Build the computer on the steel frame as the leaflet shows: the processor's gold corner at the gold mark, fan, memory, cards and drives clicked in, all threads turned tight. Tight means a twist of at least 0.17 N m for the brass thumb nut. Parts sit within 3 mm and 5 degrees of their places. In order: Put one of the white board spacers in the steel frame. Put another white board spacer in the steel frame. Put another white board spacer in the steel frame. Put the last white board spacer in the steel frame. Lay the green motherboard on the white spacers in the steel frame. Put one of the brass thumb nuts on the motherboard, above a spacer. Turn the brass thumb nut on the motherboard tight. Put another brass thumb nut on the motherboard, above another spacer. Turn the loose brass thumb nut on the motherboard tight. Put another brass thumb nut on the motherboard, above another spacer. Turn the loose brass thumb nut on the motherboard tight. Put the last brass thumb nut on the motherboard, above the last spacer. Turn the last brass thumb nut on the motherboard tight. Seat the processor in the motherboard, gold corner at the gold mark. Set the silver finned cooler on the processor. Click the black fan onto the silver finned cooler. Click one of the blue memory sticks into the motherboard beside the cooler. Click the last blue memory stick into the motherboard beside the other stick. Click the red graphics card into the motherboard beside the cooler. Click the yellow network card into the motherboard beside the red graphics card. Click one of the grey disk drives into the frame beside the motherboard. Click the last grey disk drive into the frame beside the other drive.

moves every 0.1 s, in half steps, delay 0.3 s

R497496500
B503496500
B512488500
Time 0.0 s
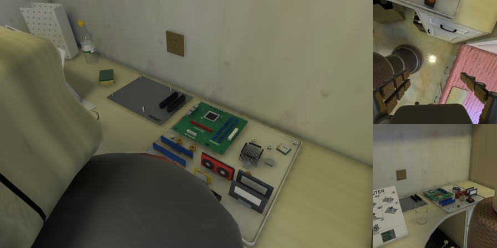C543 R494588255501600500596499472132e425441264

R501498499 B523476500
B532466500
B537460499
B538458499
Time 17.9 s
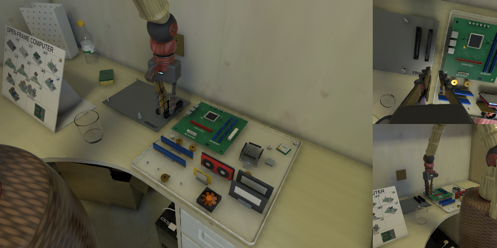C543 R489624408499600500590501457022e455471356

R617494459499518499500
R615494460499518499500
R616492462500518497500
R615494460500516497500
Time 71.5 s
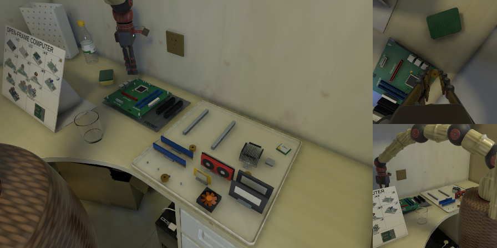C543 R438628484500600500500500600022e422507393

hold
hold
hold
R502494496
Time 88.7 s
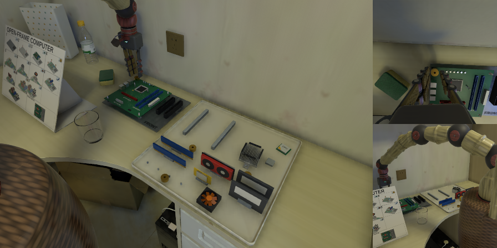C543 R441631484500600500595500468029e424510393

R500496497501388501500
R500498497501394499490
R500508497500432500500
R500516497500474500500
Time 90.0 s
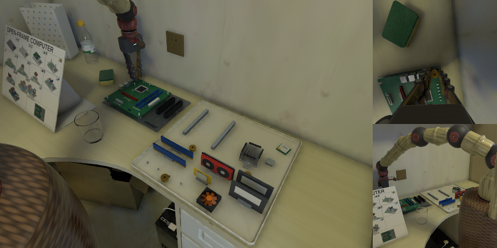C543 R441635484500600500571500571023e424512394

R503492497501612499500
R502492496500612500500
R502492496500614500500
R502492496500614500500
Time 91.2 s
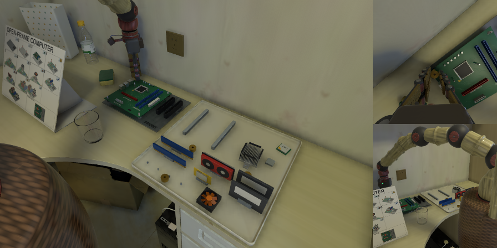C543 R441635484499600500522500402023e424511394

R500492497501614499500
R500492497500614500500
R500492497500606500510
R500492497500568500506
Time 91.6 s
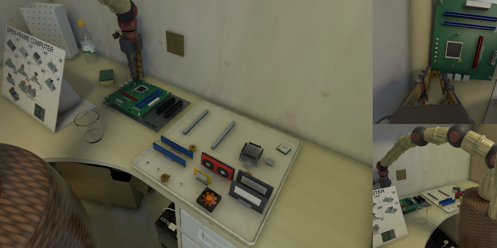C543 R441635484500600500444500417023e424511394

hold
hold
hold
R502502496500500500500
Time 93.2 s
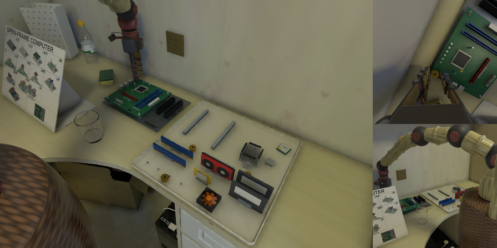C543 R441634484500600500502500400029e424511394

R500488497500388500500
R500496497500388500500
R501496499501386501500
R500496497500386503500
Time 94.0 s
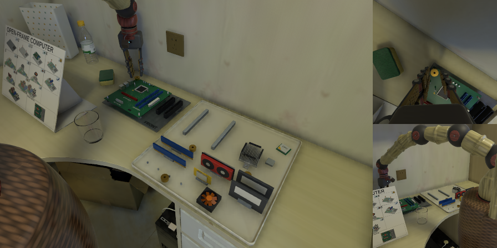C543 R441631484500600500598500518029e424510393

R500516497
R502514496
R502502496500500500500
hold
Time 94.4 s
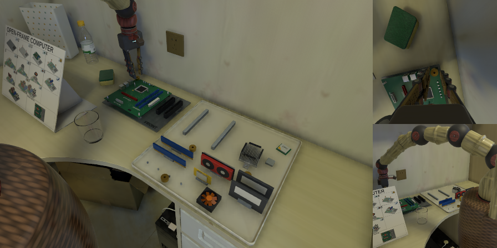C543 R441633484500600500571500571027e424511394

hold
hold
R502502496500500500509
hold
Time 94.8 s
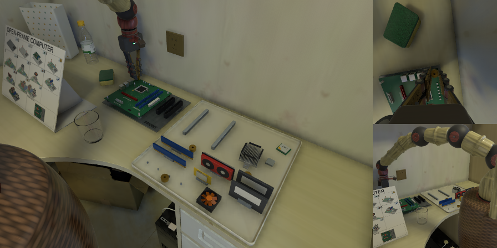C543 R441633484500600500570500571020e424512394

hold
R502502496501502499500
hold
hold
hold
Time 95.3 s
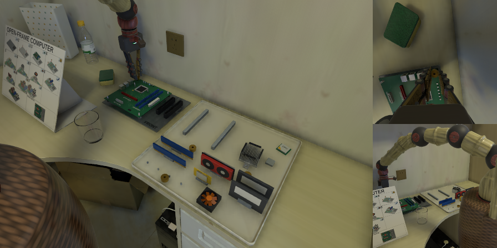C543 R441633484500600500570500571022e424512394

hold
R500502494500500500491
R500506494
R500510494
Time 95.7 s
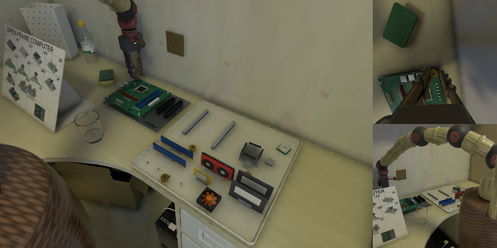C543 R441633485500600500570500571028e424512394

hold
R500510494
hold
hold
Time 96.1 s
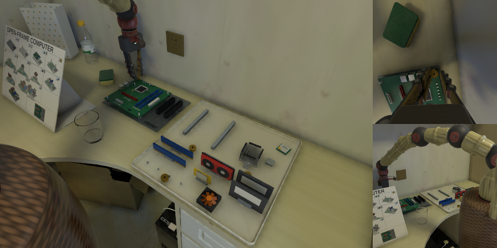C543 R441634484500600500570500571028e424512394

hold
hold
R500512494
hold
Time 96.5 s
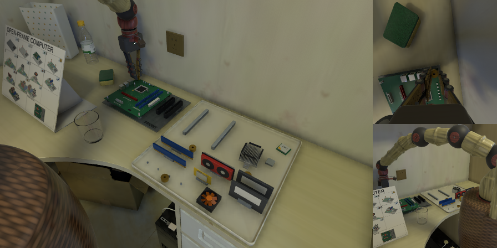C543 R441633484500600500570500571019e424513394

hold
hold
R500512494500502500509
hold
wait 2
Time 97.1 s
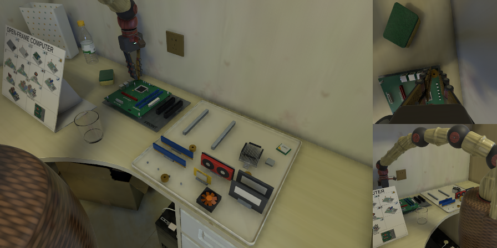C543 R441633485500600500570500571020e424513394

hold
hold
R499512493501500499491
R500516494
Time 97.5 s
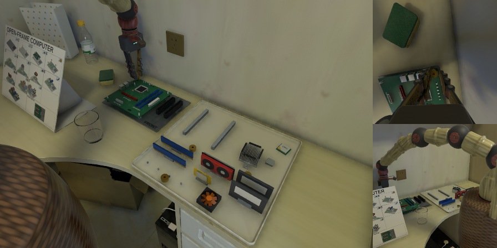C543 R441634485500600500570500571029e424513394

R500520494
R500520494
hold
hold
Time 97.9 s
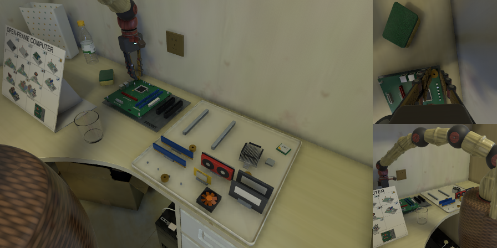C543 R441634484500600500570500571028e424514394

hold
hold
hold
hold
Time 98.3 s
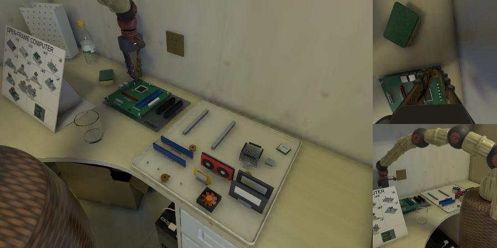C543 R441634484500600500570500571023e424514394

hold
hold
R500522494500500500509
hold
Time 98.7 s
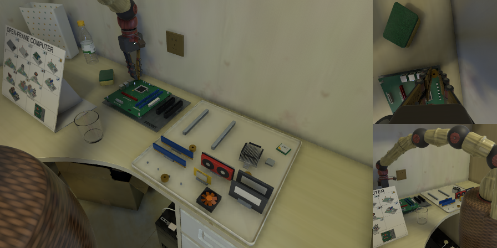C543 R441634484500600500570500571020e424514395

hold
hold
hold
hold
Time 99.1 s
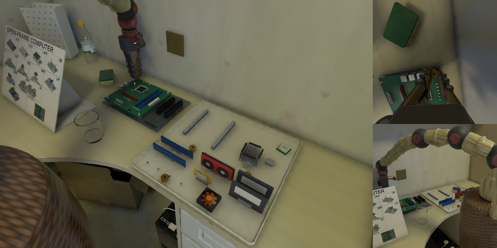C543 R441634485500600499570501571021e424515395

R500522494503502500490
R500526494
R502530496
R503530497503500497500
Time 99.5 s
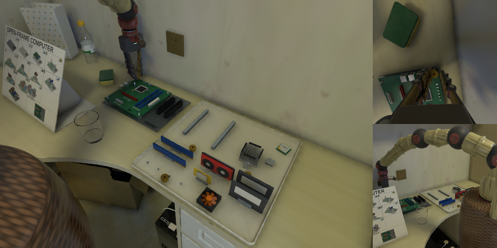C543 R441634484499600499570501571028e424515395

hold
hold
hold
hold
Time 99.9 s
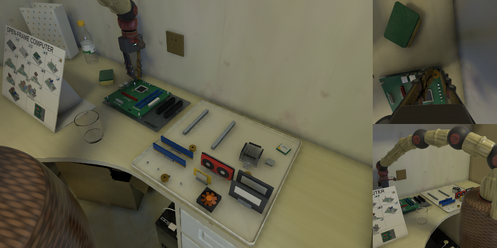C543 R440635484499600499570501571028e424516395

hold
hold
hold
hold
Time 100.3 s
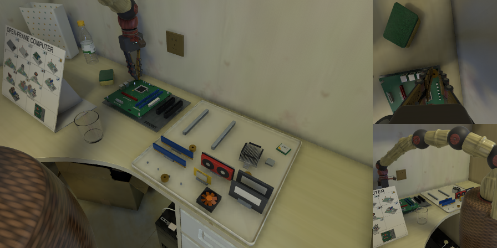C543 R441634485499600499570501571019e425516395

hold
R501498499500500500500
hold
hold
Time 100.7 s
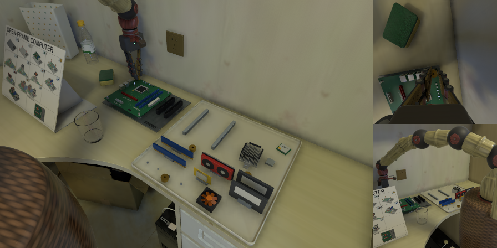C543 R442633485499600499570501571019e425516395

hold
hold
hold
R499498493500500500510
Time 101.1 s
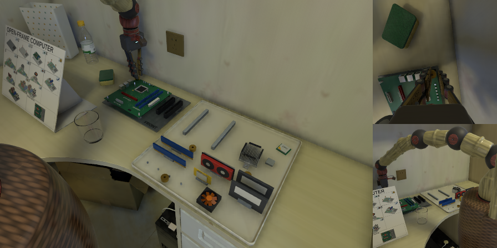C543 R442633486499600499570502571019e425514395

R500498494
hold
hold
hold
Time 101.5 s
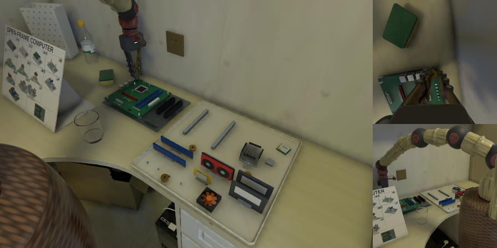C543 R441633485499600499570501571019e425514394

hold
R500500494500500500491
R500506494
R500512494
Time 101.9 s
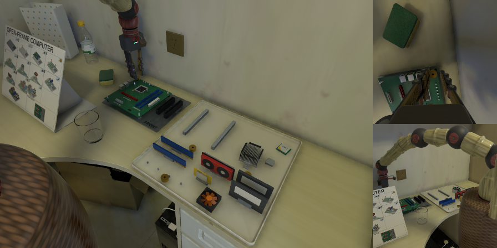C543 R442633485499600499570501571029e425514394

hold
R503512497
hold
R504512499
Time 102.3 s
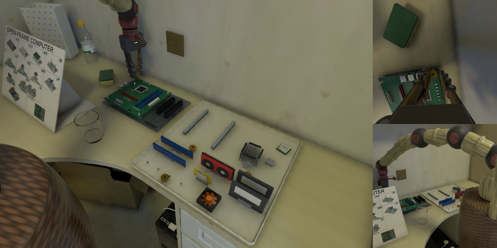C543 R441633485499600499570502572023e425515395

hold
hold
hold
R503512497503500497509
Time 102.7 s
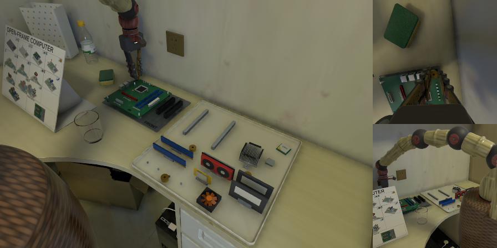C543 R441633485499600498570502572020e425515395

hold
hold
hold
hold
hold
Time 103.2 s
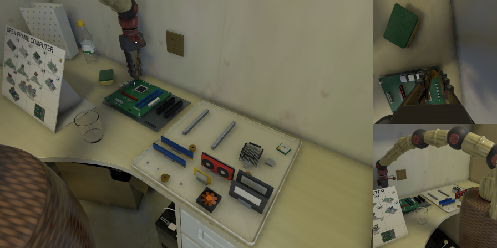C543 R441633485499600499570502572021e425515395

R499514490500502500490
R500520492
R499526493
R499528493501500499500
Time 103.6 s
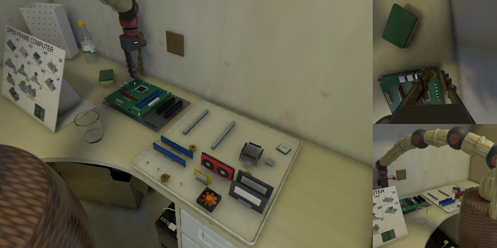C543 R442633486499600499570501572029e425515395

hold
hold
hold
hold
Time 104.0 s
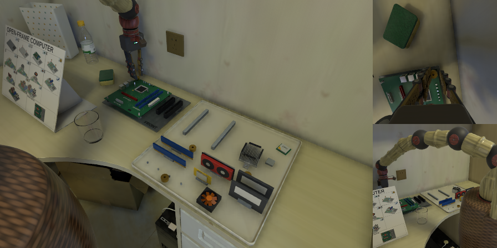C543 R441634485498600498570503571025e425517395

hold
hold
hold
hold
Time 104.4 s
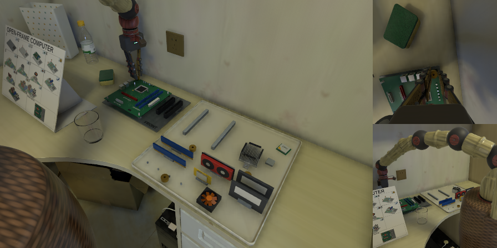C543 R441634485498600498570503571020e425517395

R503528497503500497509
hold
hold
hold
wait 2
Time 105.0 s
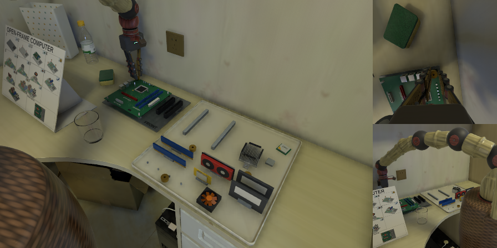C543 R441634485499600498570503571021e425518395

R499530490503500497490
R499536490
R499544493
R499546493
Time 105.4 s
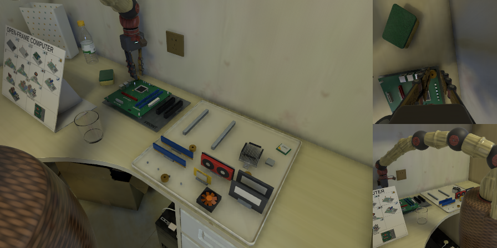C543 R442634486499600498570502571029e425517395

hold
hold
hold
hold
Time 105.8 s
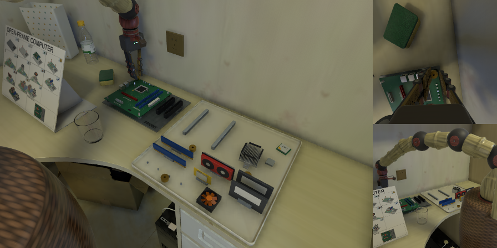C543 R441634485498600497570503571021e425519396

hold
hold
hold
hold
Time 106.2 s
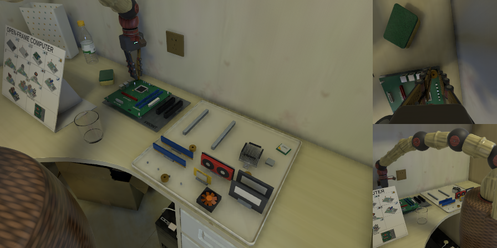C543 R441634485499600498570503571020e425519396

R503546494503500497509
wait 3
R500546492
hold
R500546494503500497490
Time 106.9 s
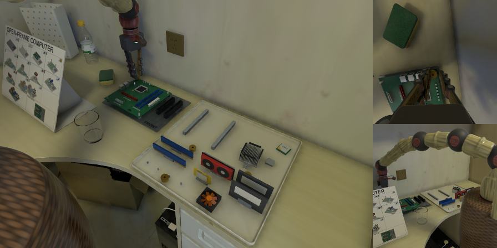C543 R442634486499600498570503571030e425519396

R502552496
R503558497
R506560497
R506558500507500496500
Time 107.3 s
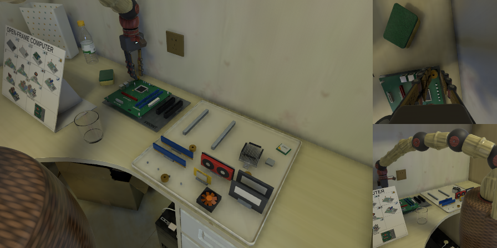C543 R441634485498600497570504571030e425520396

hold
hold
R513550502
R501500501500500500500
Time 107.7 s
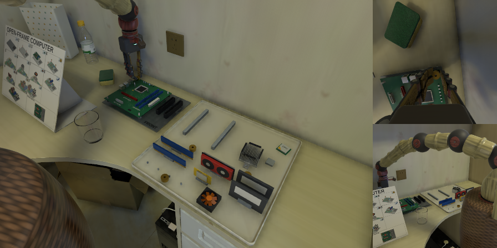C543 R440635484499600498570502571031e424520396

hold
hold
hold
hold
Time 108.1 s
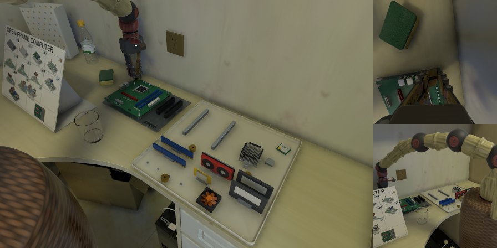C543 R441637486498600497570503571017e425519396

hold
R502496496500500500509
hold
R502498496
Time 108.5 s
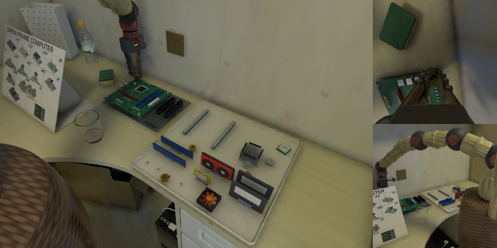C543 R441636486499600499570502571017e424517395

hold
hold
hold
hold
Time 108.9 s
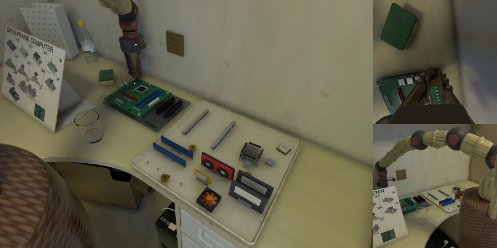C543 R441636486499600499570502571017e424517395

hold
hold
hold
R502498496503500500490
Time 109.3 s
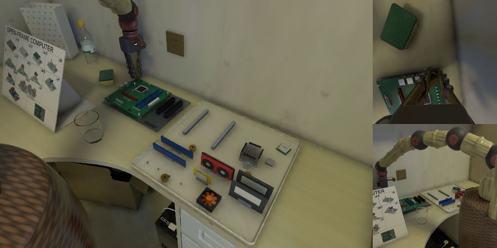C543 R441636486499600499570502571026e424517395

hold
R502496496500500500500
hold
hold
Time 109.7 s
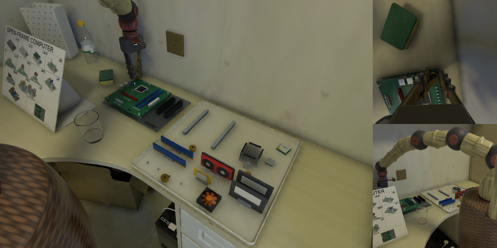C543 R441636486499600500570501571026e424516395

hold
hold
hold
hold
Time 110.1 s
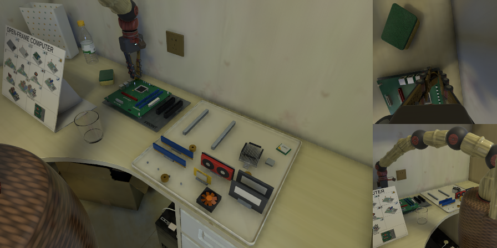C543 R441635486499600499570502571017e424516395

hold
R501500499500500500508
hold
hold
hold
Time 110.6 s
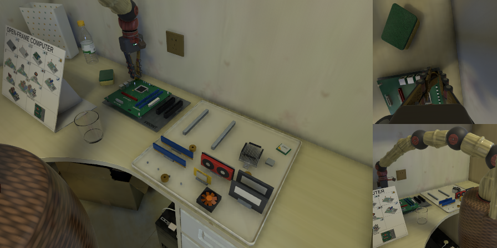C543 R441635486499600499570502571017e424516395

hold
hold
R502498496503500500491
R502500496
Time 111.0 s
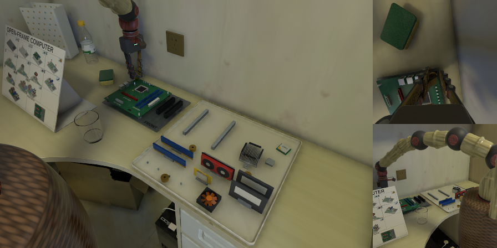C543 R441636486499600498570502571025e424517395

R502504496500500500500
hold
hold
hold
